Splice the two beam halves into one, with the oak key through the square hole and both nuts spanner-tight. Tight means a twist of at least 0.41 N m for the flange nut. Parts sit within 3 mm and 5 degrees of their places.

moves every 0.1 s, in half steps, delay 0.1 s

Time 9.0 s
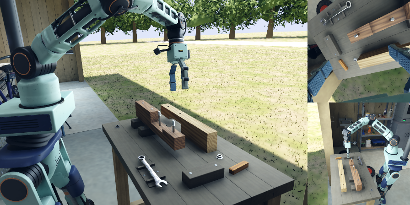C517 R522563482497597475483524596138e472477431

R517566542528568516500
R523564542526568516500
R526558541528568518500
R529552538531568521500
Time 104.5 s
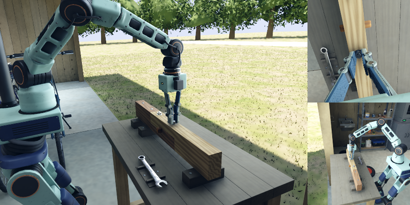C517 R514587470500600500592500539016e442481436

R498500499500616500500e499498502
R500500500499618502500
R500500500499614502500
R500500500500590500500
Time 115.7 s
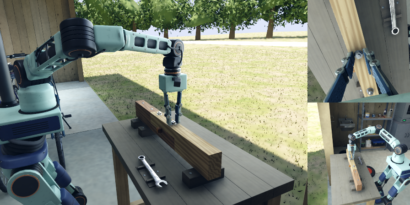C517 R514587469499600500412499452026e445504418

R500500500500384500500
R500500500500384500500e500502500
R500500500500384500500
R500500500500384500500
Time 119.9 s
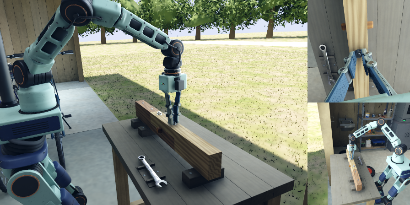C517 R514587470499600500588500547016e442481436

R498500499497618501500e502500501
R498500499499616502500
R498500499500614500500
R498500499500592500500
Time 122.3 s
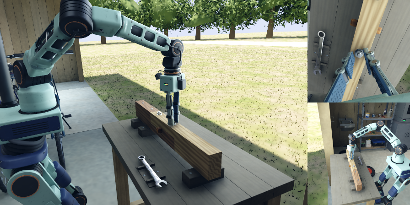C517 R514587469500600500549500587026e443490426

R500502500499386502500
R499500502500392500500
R500500500500434500500
R500500500500476500500
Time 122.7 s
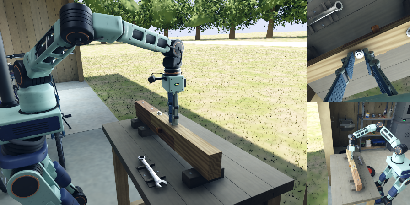C517 R514587469499600500467500595026e444496422

hold
hold
R500500500500502500474
hold
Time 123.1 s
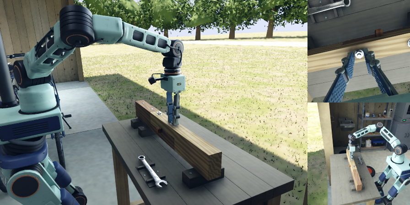C517 R514587469499600500457500590026e444496422

hold
R501500498
hold
hold
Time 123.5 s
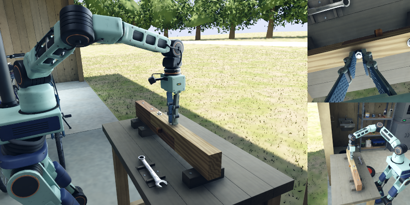C517 R514587470499600500458500591016e444496422

R501500498500502500500
R501500498500514500500
R501500498500530500500
R501500498500554500500
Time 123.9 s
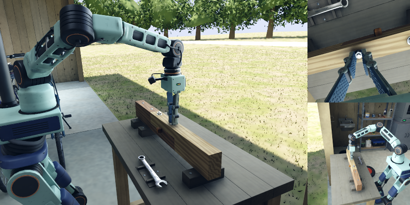C517 R514587470499600500464500593016e444496422

R501500498500572500500
R501500498500580500500
R501500496500580500500
R501500496500572500500
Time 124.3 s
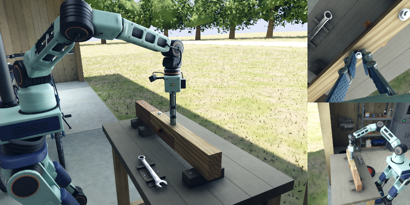C517 R514587470499600500516500599016e444492425

R501500498500560500500
R501500496500554500500
R501500496500550500500
R499500496498538499500
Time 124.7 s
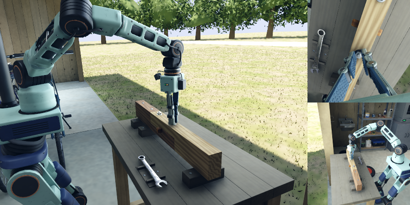C517 R514587470499600500557500583016e443489427

R499500496498526499500
R499500496500518500500
R499500496499518502500
R499500496497518501500
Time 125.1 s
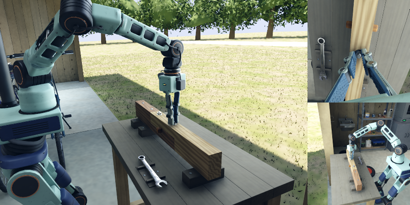C517 R514587470499600501571500571016e443487429

R499500496498518499500
R499500496498518499500
R500500500500496500500
hold
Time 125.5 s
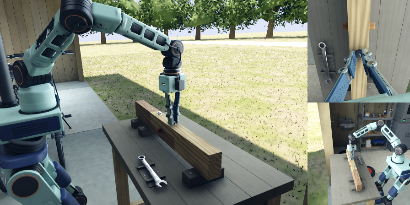C517 R514587470499600500578500563016e443486430

hold
hold
hold
R500500500500498500520
hold
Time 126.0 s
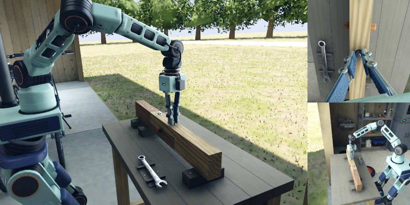C517 R514587470499600500575500566017e443487429

R500500500500500500500
hold
hold
hold
R494480500498492499500
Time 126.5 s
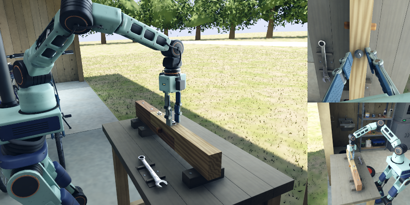C517 R514587470499600500575500566036e443487429

R488464498494480500500
R476472496485460499500
R466490494479442499500
R461498491477434500500
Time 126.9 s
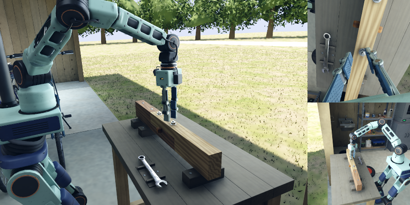C517 R511582469501600493559505581036e440483430

R460502486476432502500
R460506480475432506500
R462506476473432510514
R464508475475434512500
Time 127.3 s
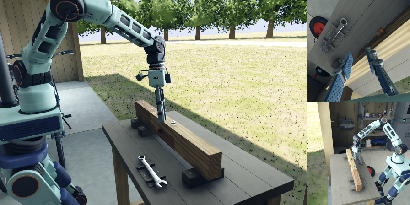C517 R502583465507597476511523597036e436478431

R468512472474434514500
R471516469475434517500
R471518467474434519500
R472522465476436521500
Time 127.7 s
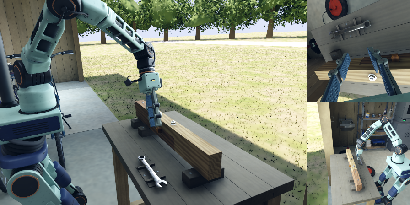C517 R495586459512592463460539583050e434476432

R475524464477436524500
R479528463478436526500
R481532464479436529500
R485536465479438529500
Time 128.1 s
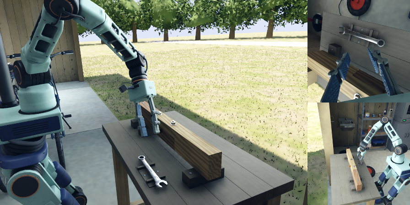C517 R490591451517587454420539546050e434476430

R487540464481436529500
R491544465482436532500
R494544468482440532500
R497540473484446528500
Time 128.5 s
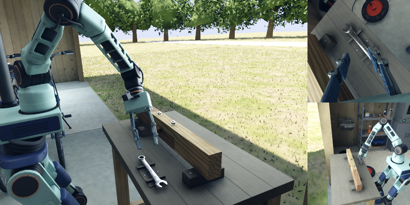C517 R488600443519585451402521498050e435480426

R497536478488454523500e510514497
R500528483491466518500
R501520490493474513500
R502512494495484507500
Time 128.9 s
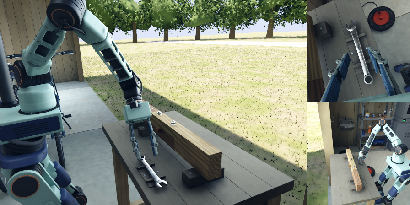C517 R487607439521584450406503466050e438484425

R499508496498490506500
hold
hold
hold
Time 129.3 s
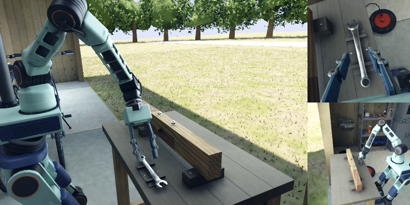C517 R487609438522584450408500460050e438485425

hold
R503518492500500500484
R508534484e512538477
R508538484e510550465
R505532485e507540475
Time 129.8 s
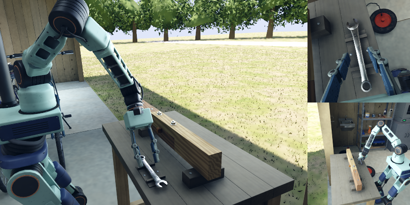C517 R488614436521584450408499460050e440489423

R503520491e504522489
R502512494
R501506498
hold
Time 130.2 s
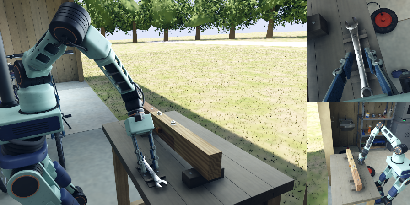C517 R489618434521584450408500460034e441495419

hold
R500500500500500500466
hold
hold
hold
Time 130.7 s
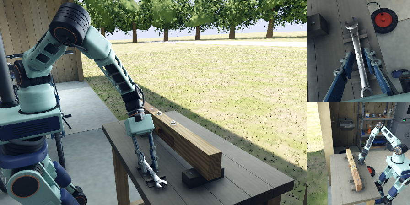C517 R489618434522584450408500460026e441495419

hold
hold
hold
hold
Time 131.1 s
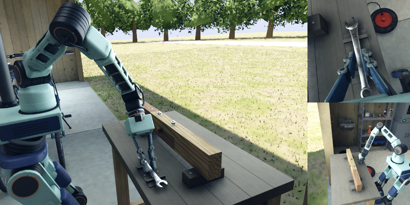C517 R489618434522584450408500460017e441495419

R497476501500496500500
R495452502500486500500
R490436505501464498500
R485432507501442498500
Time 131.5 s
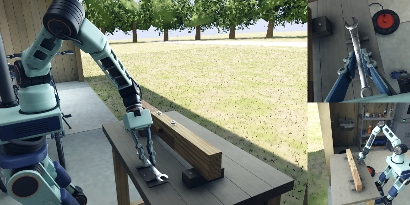C517 R488611435526584452412500453017e437490419

R482432515500428500500
R480438521500426500500
R483442526500424500500e386420517
R485444531500424500500e393426534
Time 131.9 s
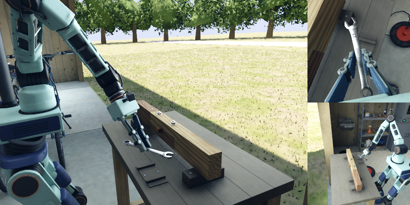C517 R485597438547584473449501414017e415473417

R488448540501426498500e406436545
R490450545503424499500e425444556
R495456551502424501500e452456557
R500462555502424501500e480470550
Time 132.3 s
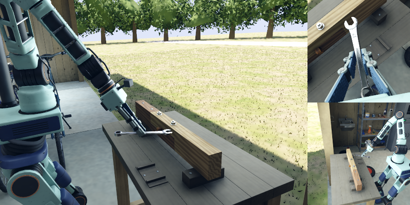C517 R482586447554584503504501400017e395458427

R509472560503426499500e508486530
R510482561502426501500e528500510
R523492561503426499500
R528504554500428500500
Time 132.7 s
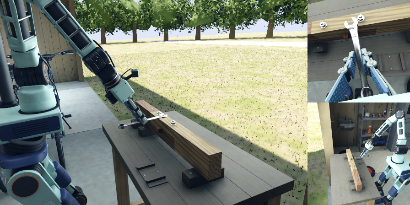C517 R483581460543584533558502418017e396454435

R532514541500434500500
R531518526500444500500
R525518513501458498500e559538478
R521514507501472498500e546526495
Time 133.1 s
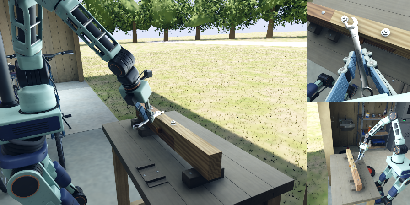C517 R490584468523584549589503454017e410462428

R513508505501482498500e531516502
R508504503500490500500
R504500501500496500500
hold
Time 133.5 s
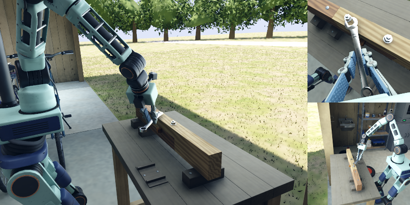C517 R493586469517584552594503466017e418466427

hold
hold
R499500502
R500504506500498500500
R501506509499498502500
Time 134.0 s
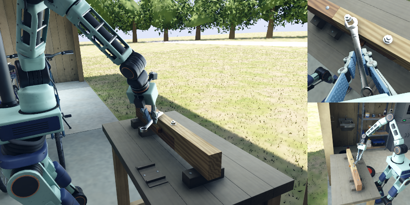C517 R493586469517584552594503466017e418466427

R504506508
R501504509
R499502508
R500500511
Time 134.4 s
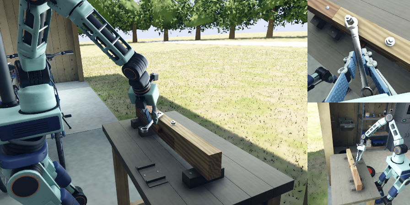C517 R493587471515584552594503467017e420467428

R500500511
R500500511
R500500511
R500498511
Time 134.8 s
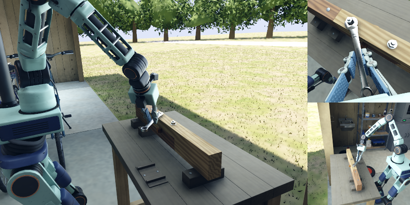C517 R493588474516584552594503466017e420467429

R500498511
R499500510500502500500
R494500506500506500500
R490498503500510500500
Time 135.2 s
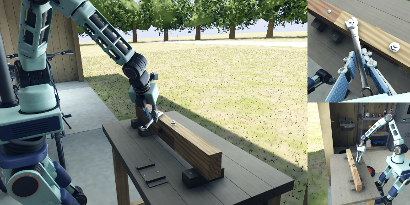C517 R493588476516584551594503465017e421466430

R489498502502512501500
R490498503502510501500
R490498503502510501500
R488498504500510500500
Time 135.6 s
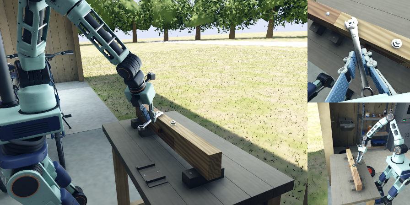C517 R491588477521584550590503457017e418464430

R488498504500512500500
R490498505502510501500
R490498505502510501500
R490500505502510501500
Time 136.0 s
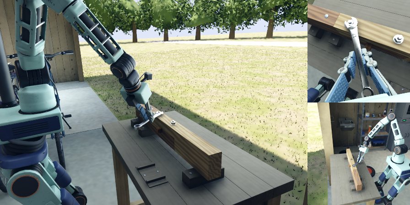C517 R489587478525584548586503449017e415462431

R489500507502512501500
R489500507500512500500
R489500507499512502500
R489498507501510503500
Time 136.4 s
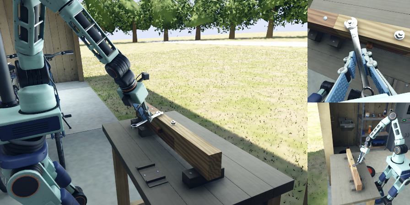C517 R487587479530584545581503442017e413461432

R488500509502510501500
R488500509502512501500
R488500511502512501500
R488500511501512503500
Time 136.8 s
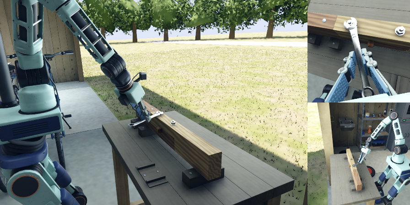C517 R485587480534584543576502435017e411460432

R488498511501512503500
R488498511501512503500
R488500511502510501500
R488500511502510501500
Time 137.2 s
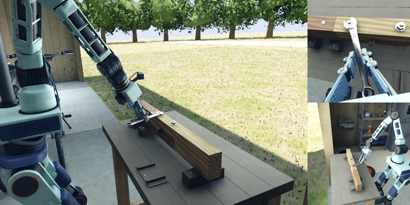C517 R484587481537584539570502429017e409459433

R487500512501512503500
R488500511501510503500
R490500509
hold
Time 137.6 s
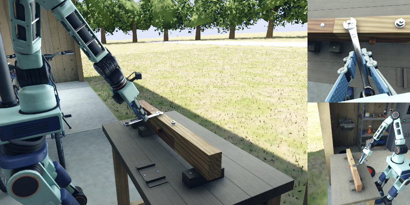C517 R482587483540584536564502424017e407458433

hold
R490500509501504503500
R487500512501508503500
R486500514502510501500
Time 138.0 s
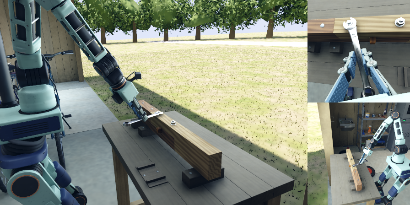C517 R482587483541584535563502422017e407458433

R487500512502510501500
hold
hold
hold
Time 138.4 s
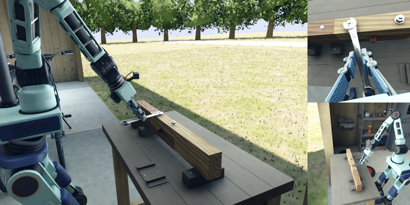C517 R481587484543584533558502419017e407458432

R497500501501492503500
R501498496501486503500
R500496494
R498492495
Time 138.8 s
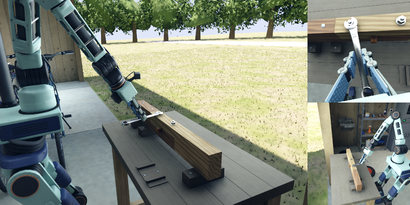C517 R481587483540584536563503422017e407458433

R493476489500498500500
R497464478500496500500
R513470450501490498500
R532486426501486498500
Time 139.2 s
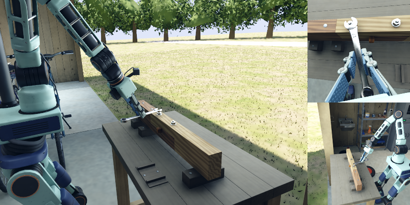C517 R481582480539584537565503424017e402454438

R544498411502484501500
R544502410500482500500
R541504413498482499500
R541506415498484499500e532532464
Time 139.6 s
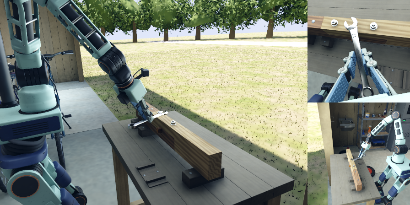C517 R490581461534584543574504433017e405458431

R535508423498484499500e530532468
R531510435498486499500
R523512453498492499500
R515512469501494498500
